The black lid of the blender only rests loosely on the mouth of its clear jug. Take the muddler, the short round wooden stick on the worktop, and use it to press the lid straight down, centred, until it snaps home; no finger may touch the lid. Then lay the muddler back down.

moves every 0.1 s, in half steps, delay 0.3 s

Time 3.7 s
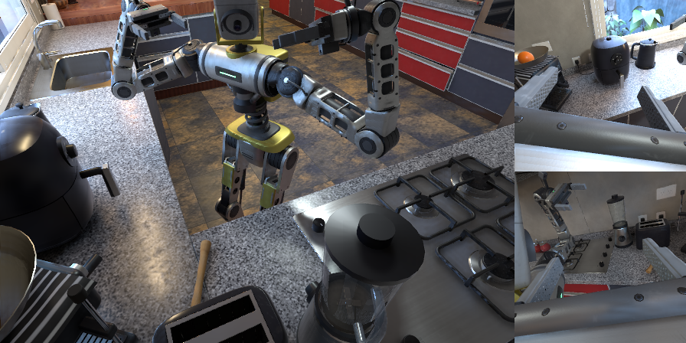C540 R435557474563511424423506437110e370617518 L508549412402517488494534594110e574611411

hold
L495510493
L485528485
L472550471
L460570459
L451582449
L445588445
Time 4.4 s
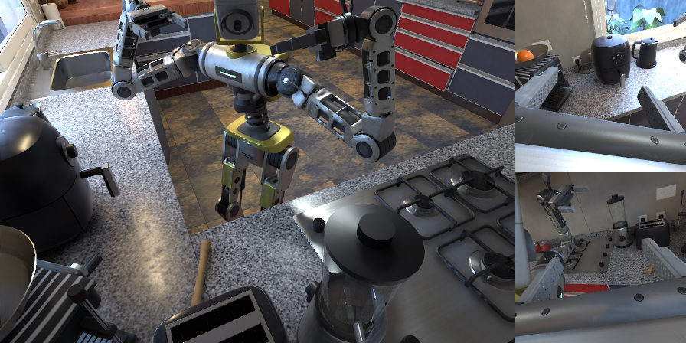C540 R435557474563511424423506437110e370617518 L505555409402517488494535594110e571617410

L443592444501498497500
L442592443505496496500
L446588443515488489500
L452584447527476482500
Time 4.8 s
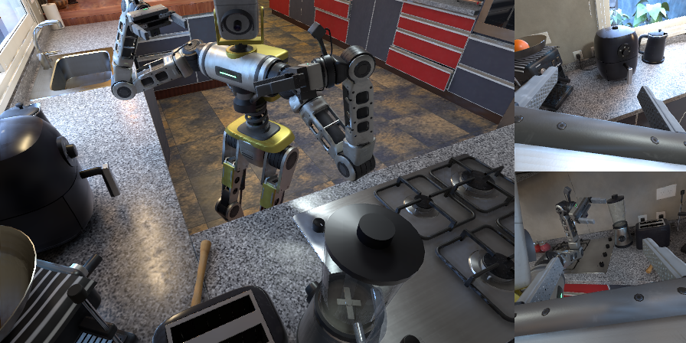C540 R435557474563511424423506437110e370617518 L495571399402517488494534594110e564630412

L458582449535466476500
L460578450537460475500
L462576449537458475500
L463576451536456478460
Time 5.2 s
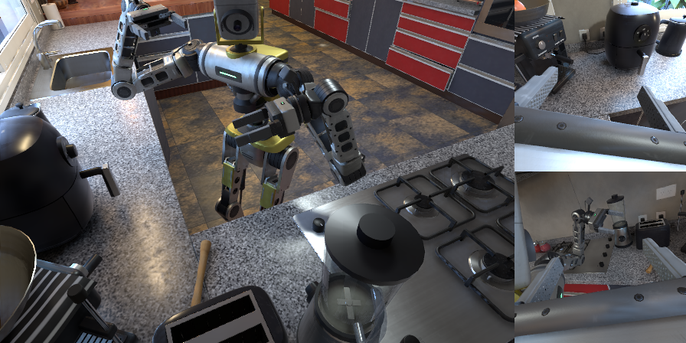C540 R435557474563511424423506437110e370617518 L483593385408532477483519597110e563638416

L465576450532452479460e497454469
L467574451531450480460e472466462
L469574450529448483487e450486461
L470574452526446484500e429504463
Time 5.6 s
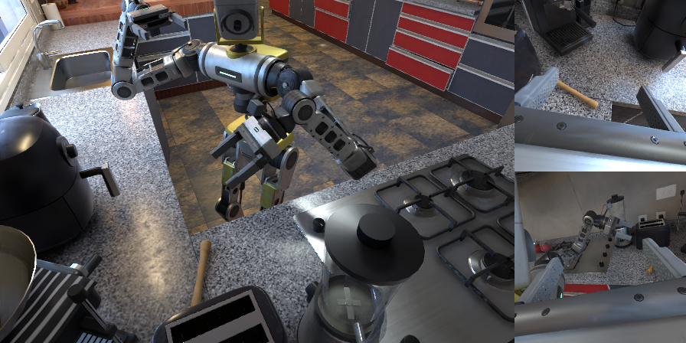C540 R435557474563511424423506437110e370617518 L474610375425554462454500589076e565629412

L470576452521444484500
L473576453520444485500
L474576457518444486500
L477576458514442487500e429502483
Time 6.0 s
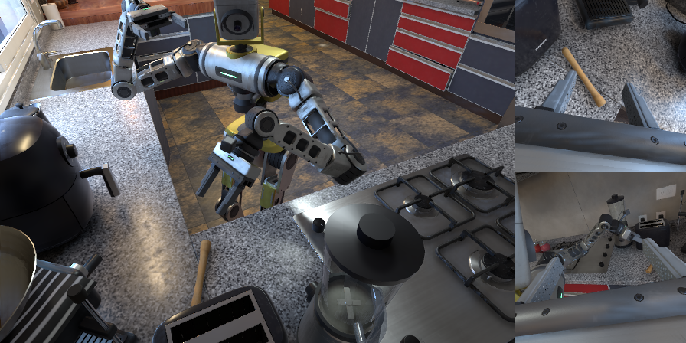C540 R435557474563511424423506437110e370617518 L467626365451571450423492564063e551629404

L480578459510442489500e444482481
L485576461506446489500e450474481
L488572464503456492500e459478485
L493568468500470496500e472484491
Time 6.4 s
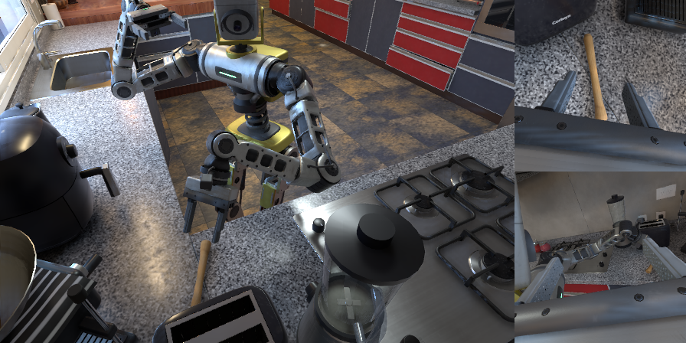C540 R435557474563511424423506437110e370617518 L462643355481581444404496526063e535630400

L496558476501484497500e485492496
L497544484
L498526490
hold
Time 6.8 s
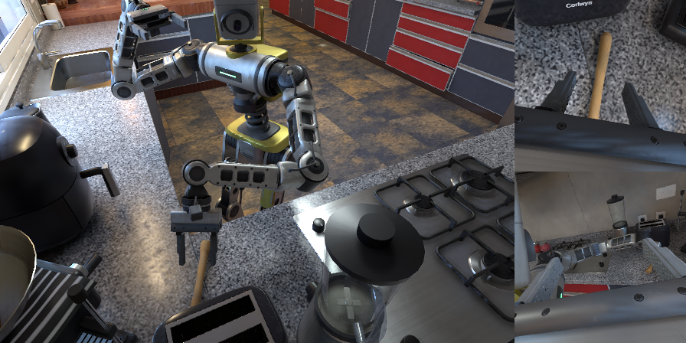C540 R435557474563511424423506437110e370617518 L460658349499582443400500502063e529627398

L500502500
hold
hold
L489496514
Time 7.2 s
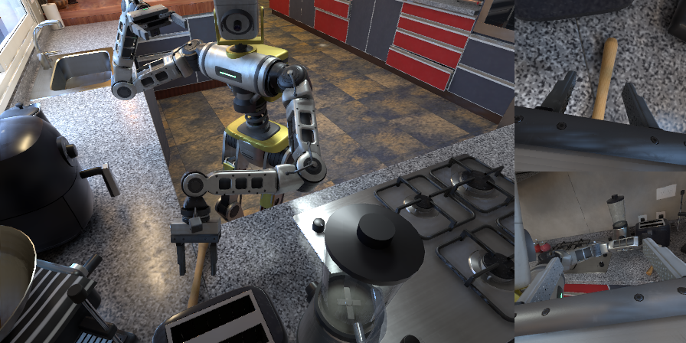C540 R435557474563511424423506437110e370617518 L459661347499582443400500502063e528627399

L479498527e486494498
L475518527e486494498
L479540516500500500492e486506502
L489550505e492516506
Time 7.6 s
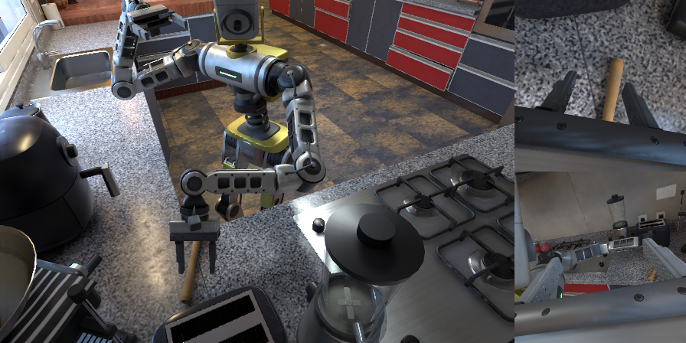C540 R435557474563511424423506437110e370617518 L457661350499582443400500502063e527627398

L497548497500500500490e497516508
L499534494
L500524496
hold
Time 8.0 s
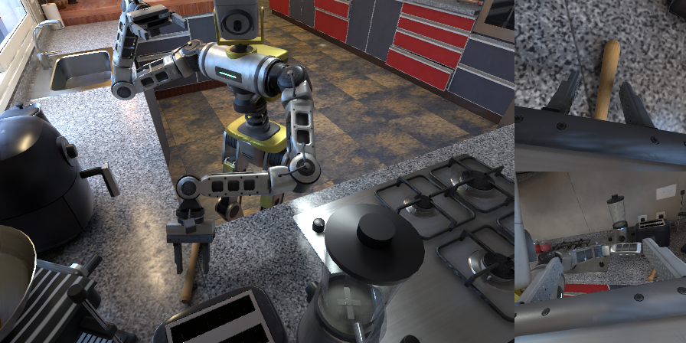C540 R435557474563511424423506437110e370617518 L454670352499582443400500502045e525629399

hold
L500502500500500500460
L500502500500500500460
L500502500500500500480
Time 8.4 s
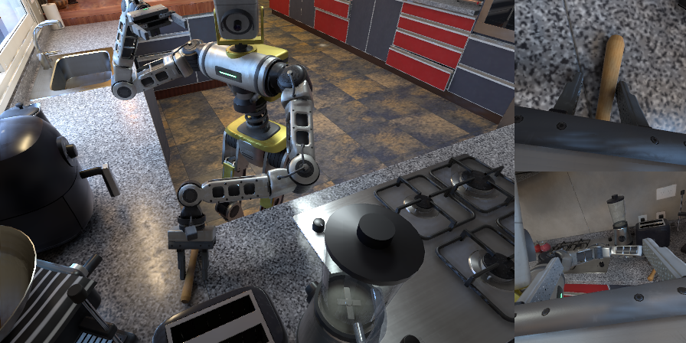C540 R435557474563511424423506437110e370617518 L454673351499582443400500502045e525630400

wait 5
L499480498
L501454497
L506420493498506501500
L510402489498516501500
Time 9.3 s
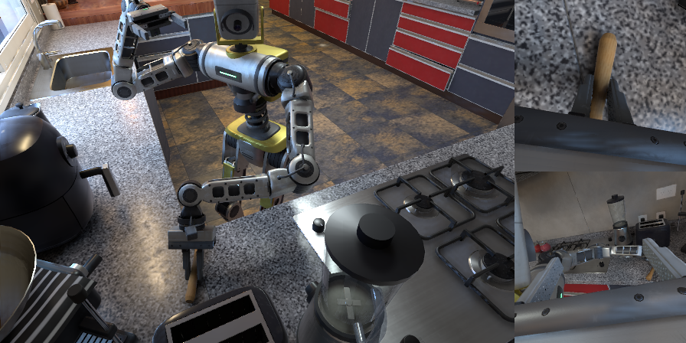C540 R435557474563511424423506437110e370617518 L454673351499582443400500502019e525630400

L513392481496530500500
L517392473492542501500
L520394467490548502500
L525396463487546506500
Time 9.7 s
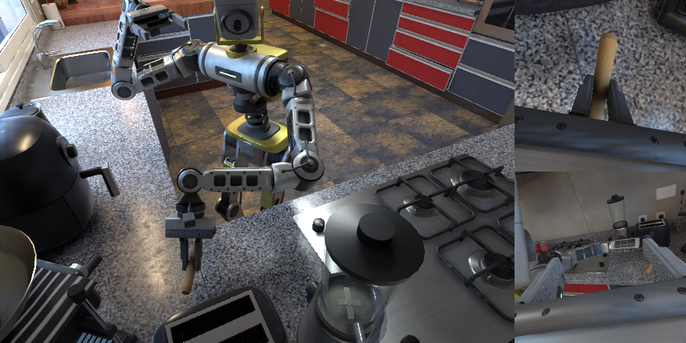C540 R435557474563511424423506437110e370617518 L456655350494581442401500510019e530622396

L527398457484542507500
L531398451483538510500
L534396448481534513500
L533396446480530513500
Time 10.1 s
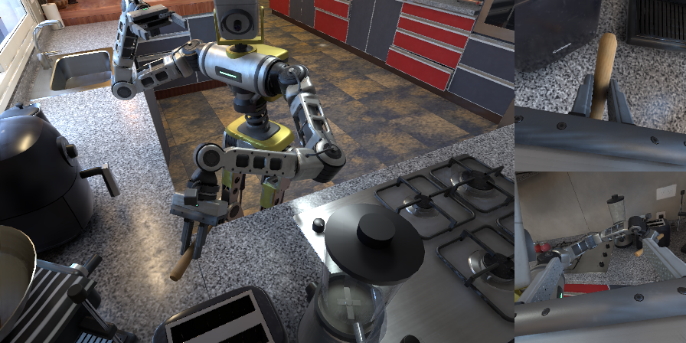C540 R435557474563511424423506437110e370617518 L460633342472575441410500543019e543613396

L533396446479524516500
L535396445478520519500
L537394444475516522500
L537394444474512525500
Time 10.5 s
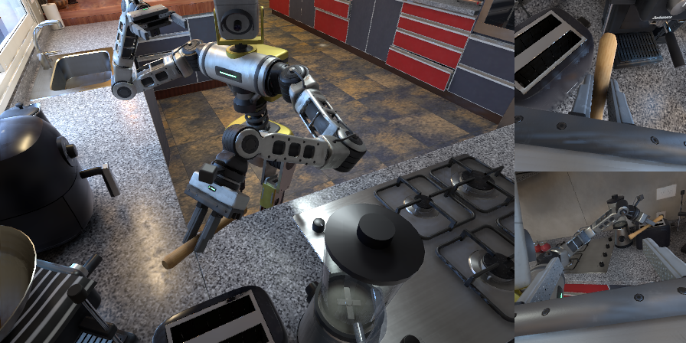C540 R435557474563511424423506437110e370617518 L467610331451563440423500564019e551607397

L540392447473510527500
L542394451473508527500
L545394454472506530500
L549394457471504533500
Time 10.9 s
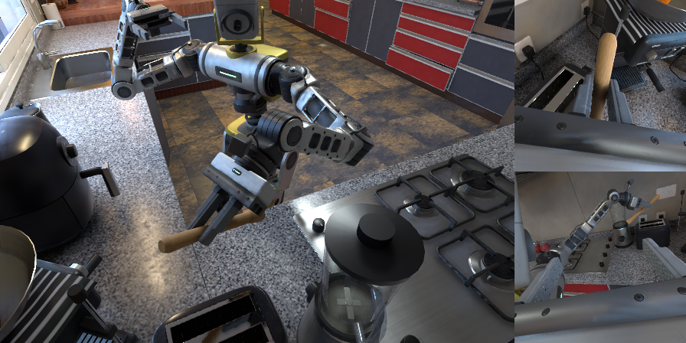C540 R435557474563511424423506437110e370617518 L475587319434542437431500572019e553604397

L557396462469502533500
L563400470467502534500
L573408477466500537500
L580414482467500539500
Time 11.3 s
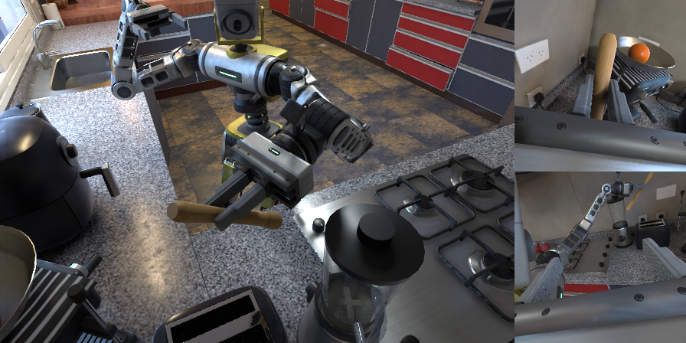C540 R435557474563511424423506437110e370617518 L486564309425512435434500575019e551602397

L588424492467500539500
L594436500466500537500
L604452507468500536500
L603464511472500532500
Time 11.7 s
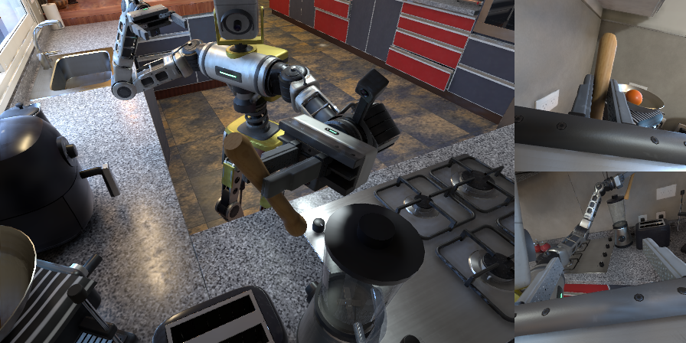C540 R435557474563511424423506437110e370617518 L500547305426479436435500576019e550602396

L592478514482498519500
L577488516491500509500
L558494514
L541498508
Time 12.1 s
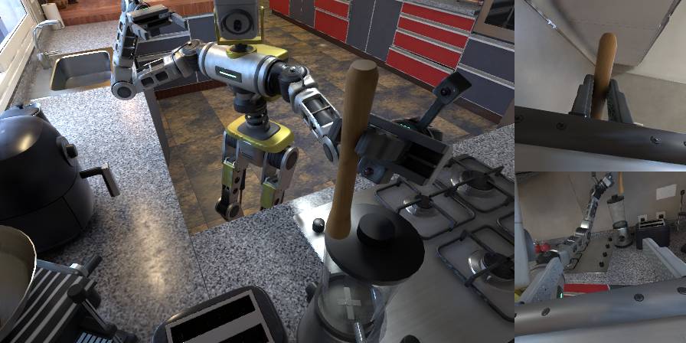C540 R435557474563511424423506437110e370617518 L524535306437445446435500576019e550604396

L521500504
hold
hold
hold
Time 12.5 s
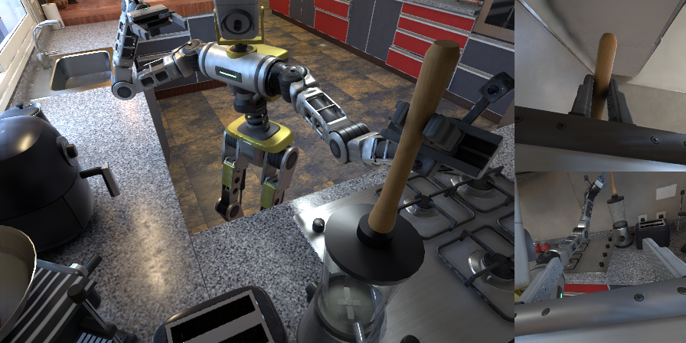C540 R435557474563511424423506437110e370617518 L535534308438442447435501576019e553603397

hold
hold
L498500501
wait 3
L498504501
L499508503498498501500
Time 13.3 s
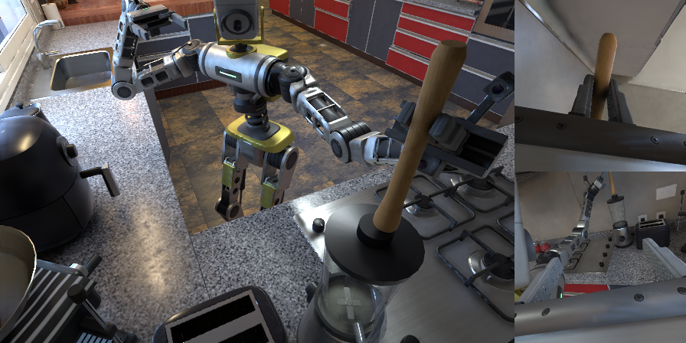C540 R435557474563511424423506437110e370617518 L536534309438442447435501576019e553603397

L499510503
L498510501
L498510501
L499510498502500499500
L498516495
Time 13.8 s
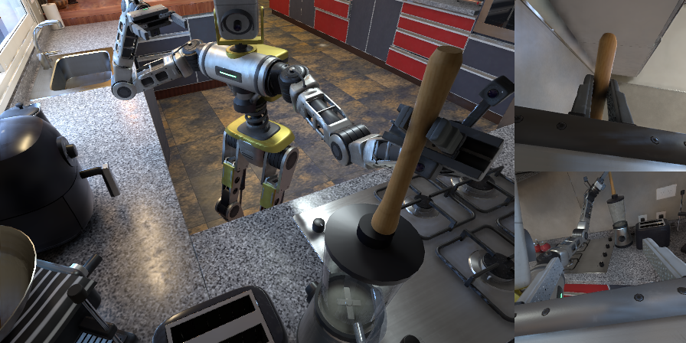C540 R435557474563511424423506437110e370617518 L536536309439442447434501575019e554605398

L498524490505500496500
L495532485
L494540481508502494500
L493544479
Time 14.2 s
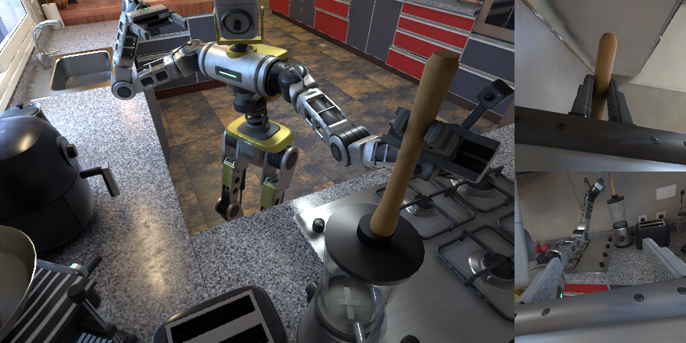C540 R435557474563511424423506437110e371617518 L536536310439441447434501575019e554606398

L494550476509500491500
hold
L495548478
L496542480508500492500
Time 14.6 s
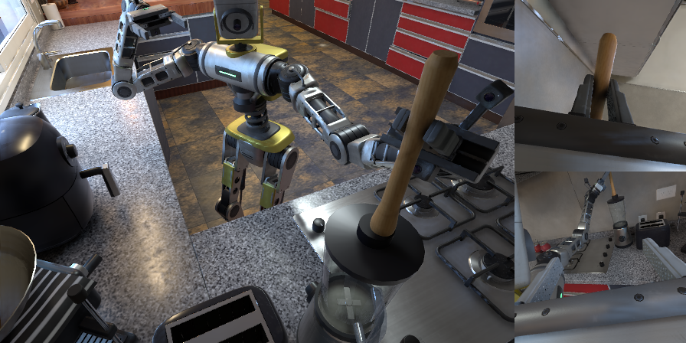C540 R435557475563511424423506437110e371617518 L535537310439441448434501575019e553606398

L497532484507500495500
L498522490505500496500
L499510494503500497500
L500496496
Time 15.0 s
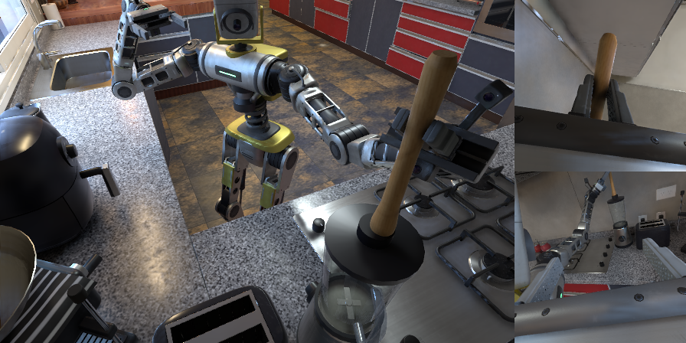C540 R435557475563511424423506437110e371617518 L535537309439441447434501575019e553606398

L500482500499500498500
L502480504498500501500
hold
hold
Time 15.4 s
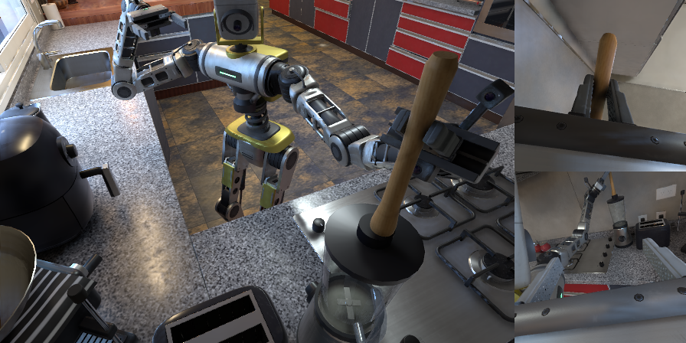C540 R435557474563511424423506437110e370617518 L535536309438442446434501575019e554606398

hold
hold
hold
L476494504
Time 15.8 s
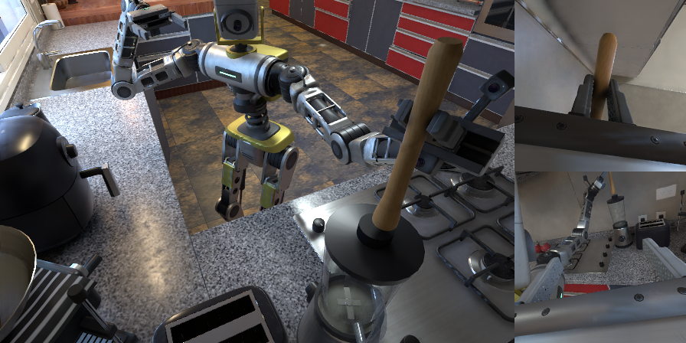C540 R435557474563511424423506437110e370616518 L535534309439442447434501575019e554604398

L449490509502500499500
L420504518505500496500
L402528526510500489500
L399554529518500477500
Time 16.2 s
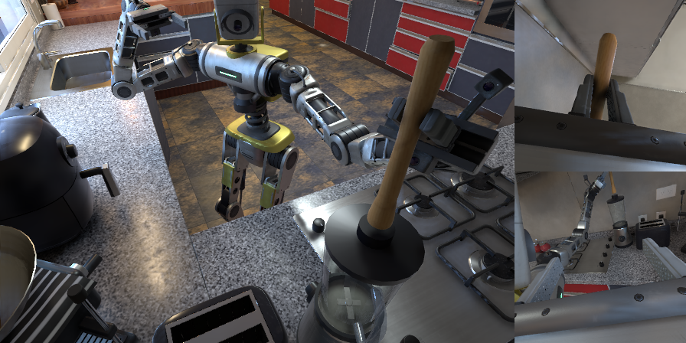C540 R435557474563511424423506437110e370617518 L532533310438442447434501575019e553605398

L404570531528502468500e564500531
L412584532532502464500e570478535
L419592534533500461500e565462535
L427600532533500461500
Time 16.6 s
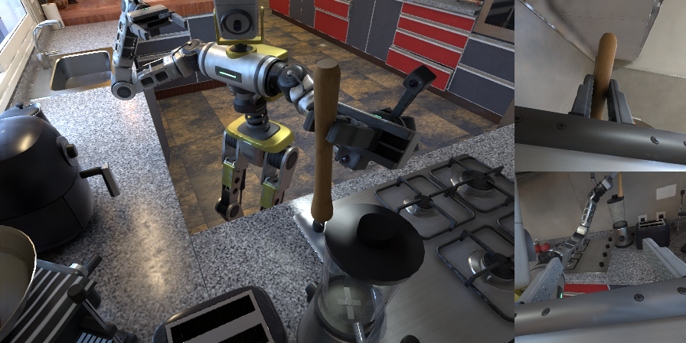C540 R435557474563511424423506437110e370617518 L509543316431460440434501575019e561611402

L433604532534500463500
L438608532535498465500
L439610531533496466500
L444610531531494467500
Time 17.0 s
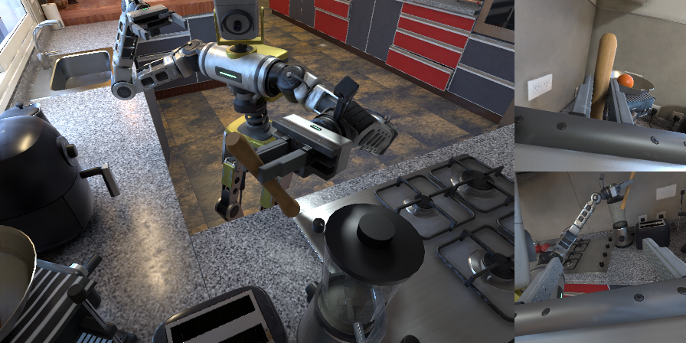C540 R435557474563511424423506437110e370617518 L493564323425496434434501575019e572604408

L448612530530492469500
L451614528531490471500
L451616528529486472500
L455616526528482474500
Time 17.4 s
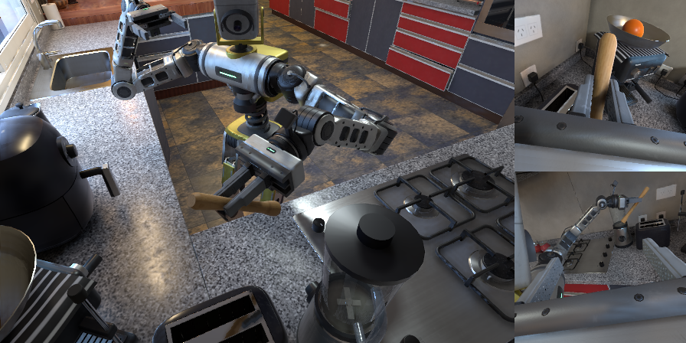C540 R435557474563511424423506437110e370617518 L482586329430526434432501573019e570605407

L457616527529478476500
L460616524528472479500
L463614521527464482500
L467610519526458484500
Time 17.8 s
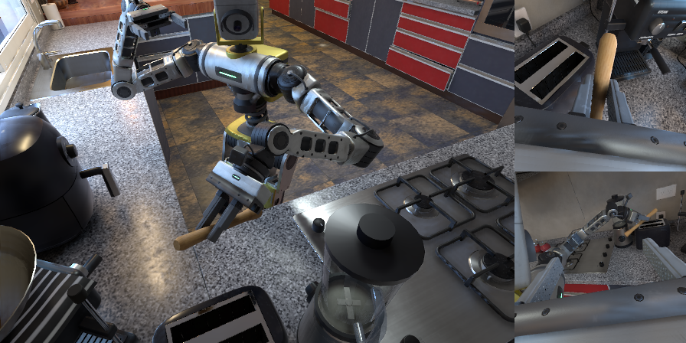C540 R435557474563511424423506437110e370617518 L472611335445553435423500564019e561610402

L471606517526454489500
L475604513525450491500
L478604510521448493500
L479602507516456497500
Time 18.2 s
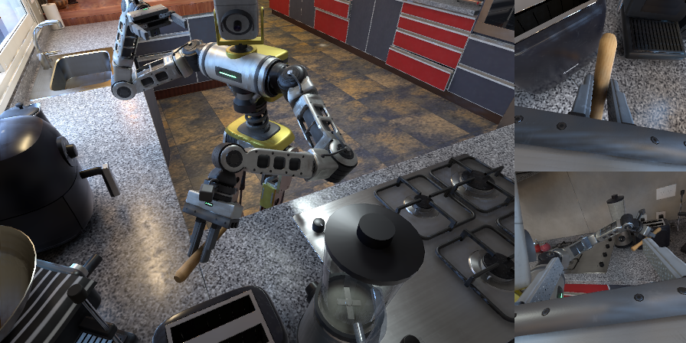C540 R435557474563511424423506437110e370617518 L463638339475573437407500536019e541620397

L480600504511468500500
L487588501504482500500e473516508
L492572501e493506503
L497550499
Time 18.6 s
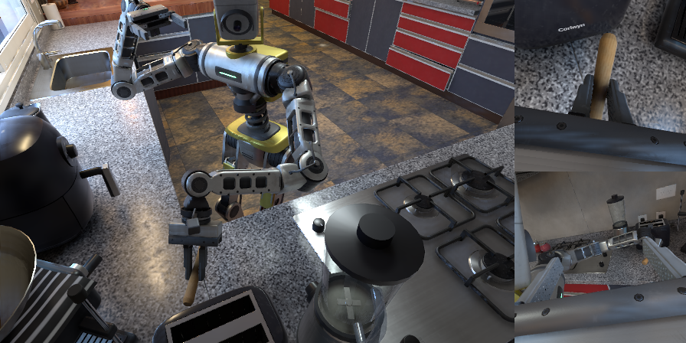C540 R435557474563511424423506437110e370617518 L459658341496581442400500507019e529626398

L500534500
L500516500
hold
hold
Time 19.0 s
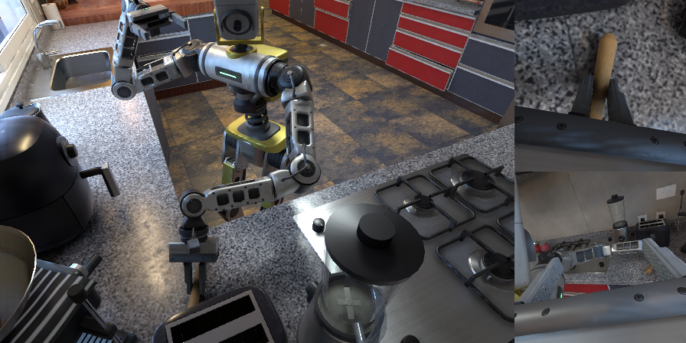C540 R435557474563511424423506437110e370617518 L458673341499582442400500502019e525630400

hold
L500500500500500500528
hold
hold
hold
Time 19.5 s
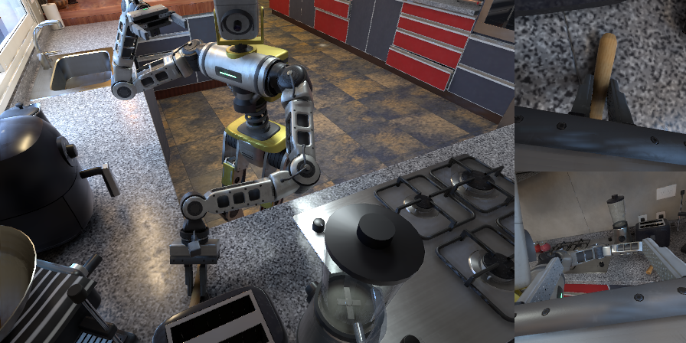C540 R435557474563511424423506437110e370617518 L457673341499582442400500502019e525630400

L501490502
L501472502
L499448507
L500428515
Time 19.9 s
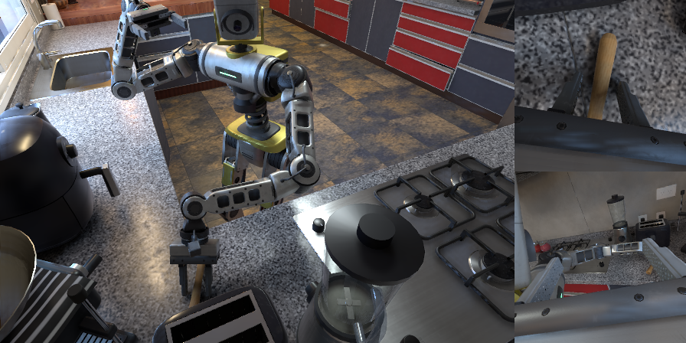C540 R435557474563511424423506437110e370617518 L457673341499582442400500502047e525630400

L500420524
L501422528
L501436528502500499540e501470488
L501450522502500499540e501468488
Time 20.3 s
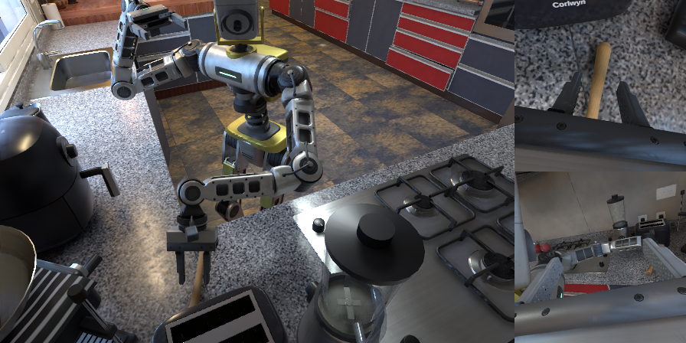C540 R435557474563511424423506437110e370617518 L457658344498582442400500502047e526626398

L500468515500500500540e503476492
L501488506500500500523
hold
hold
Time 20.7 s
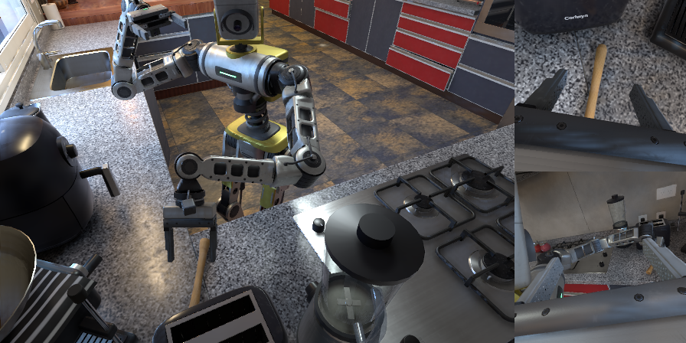C540 R435557474563511424423506437110e370617518 L458647349499582443400500502096e527620396

hold
hold
hold
hold
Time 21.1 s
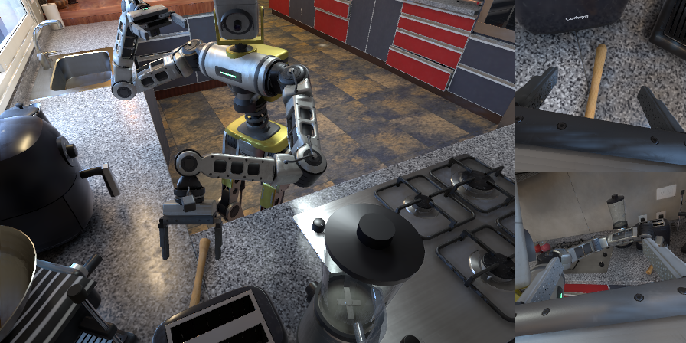C540 R435557474563511424423506437110e371617518 L458647349499582443400500502109e527620396

hold
hold
hold
hold
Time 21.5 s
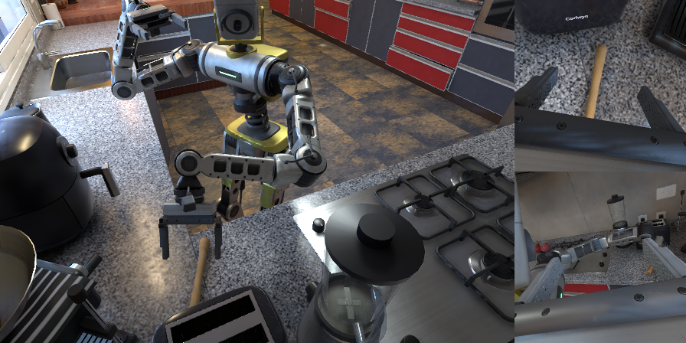C540 R435557474563511424423506437110e370617518 L458647349499582443400500502109e527620396

hold
hold
hold
hold
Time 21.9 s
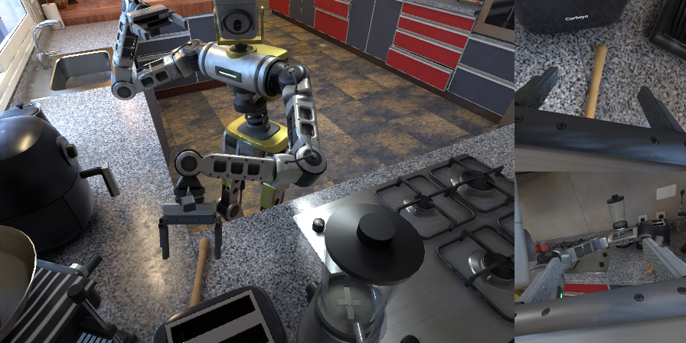C540 R435557474563511424423506437110e370617518 L458647349499582443400500502109e527620396

done
